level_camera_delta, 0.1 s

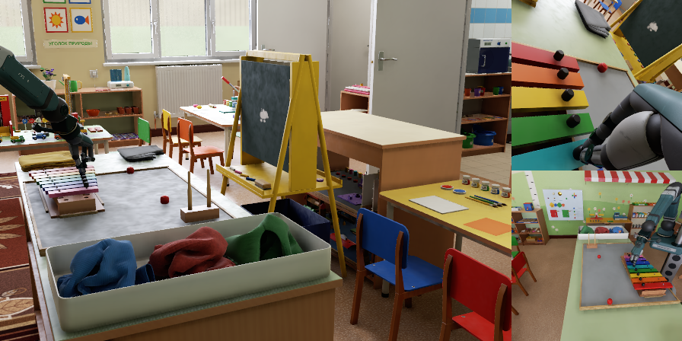R -550 436 1729, -1 100 1, 41 0 91, 0, tips 14 41 125, 17 52 126, 7 43 71. Base. Camera 534, 0 25 97, 100 0 0

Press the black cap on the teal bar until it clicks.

R507492483499502500501t501504499i500495498m500500500 B500500500
